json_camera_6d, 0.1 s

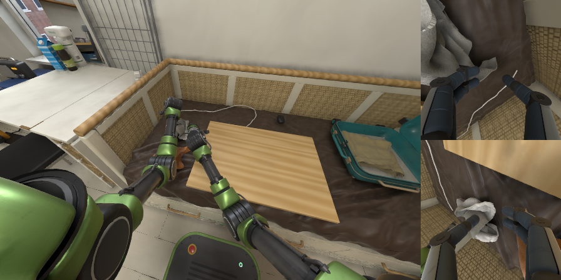R -111 -28 855, -18 14 97, 11 99 -12, 40, tips 0 -29 145, 12 28 147, -12 28 147. L -251 -170 971, -8 32 94, -58 -78 22, 39, tips 0 29 145, 12 -28 146, -12 -27 147. Base. Head 14 48. Camera 719, 0 -67 -74
{"right": {"position": [-0.111, -0.028, 0.855], "rotation": [0.977, -0.085, 0.197, 0.110, 0.987, -0.116], "gripper": 0.040, "thumb": [0.000, -0.029, 0.145], "index": [0.012, 0.028, 0.147], "middle": [-0.012, 0.028, 0.147]}, "left": {"position": [-0.251, -0.170, 0.971], "rotation": [-0.809, 0.533, -0.248, -0.583, -0.782, 0.221], "gripper": 0.039, "thumb": [0.000, 0.029, 0.145], "index": [0.012, -0.028, 0.146], "middle": [-0.012, -0.027, 0.147]}, "base": [0.000, 0.000, 0.000], "head": [0.243, 0.836]}

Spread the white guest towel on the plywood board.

{"right": {"position": [-0.111, -0.028, 0.855], "rotation": [0.977, -0.085, 0.197, 0.110, 0.987, -0.116], "gripper": 0.040, "thumb": [0.000, -0.029, 0.145], "index": [0.012, 0.028, 0.147], "middle": [-0.012, 0.028, 0.147]}, "left": {"position": [-0.248, -0.170, 0.982], "rotation": [-0.893, 0.379, -0.241, -0.432, -0.873, 0.226], "gripper": 0.040, "thumb": [0.000, 0.028, 0.145], "index": [0.012, -0.028, 0.147], "middle": [-0.012, -0.028, 0.147]}, "base": [0.000, 0.000, 0.000], "head": [0.241, 0.837]}
